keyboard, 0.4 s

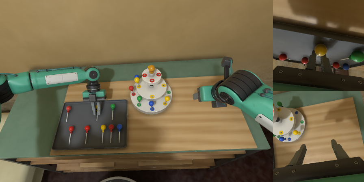R 231 521 308, -1 90 44, 100 0 2, 70. L -258 735 358, 1 76 -65, 100 0 2, 14. Base. Camera 763, -6 83 55, 100 7 0

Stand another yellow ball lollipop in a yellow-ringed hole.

L> f1 x5
